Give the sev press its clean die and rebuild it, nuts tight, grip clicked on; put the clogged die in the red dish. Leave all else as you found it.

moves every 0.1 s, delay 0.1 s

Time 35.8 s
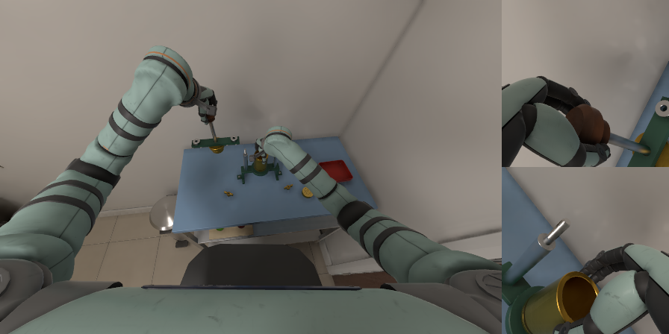C555 R511633357500600500475500597054t513505604i520571605m506572605e569608285 L470580352494599511476509403028t513482604i520441605m505442605e411581301

Rt501512500i499494500m500496499 L501496499
Rt501524497i499488499m500491498
Rt502534494i499484498m499487497
Rt502532494
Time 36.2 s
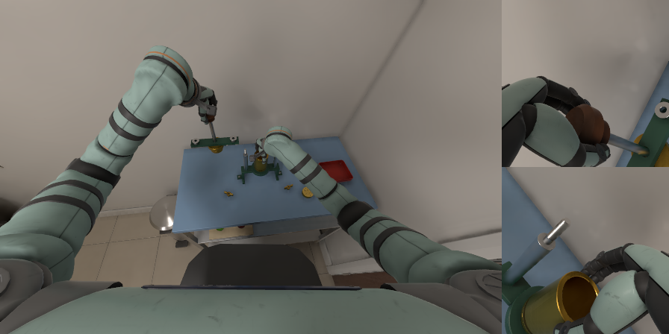C555 R511634357500600500475500597051t513506604i520570605m506570605e569608284 L470580352494599511477509403028t512482604i520441605m505442605e411581301

Rt502533493i499483498m500485497
R500499498
R501499498 L502496498
hold
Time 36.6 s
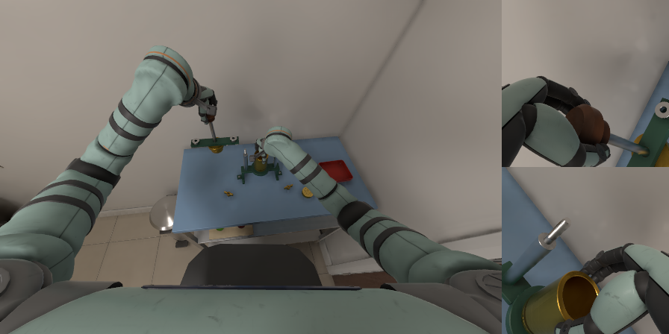C555 R511634357500600500475500597050t512507604i521570605m505570605e569608284 L470580352494599511477509403028t512482604i520441605m505442605e411581301

hold
hold
R501498498
R501492498
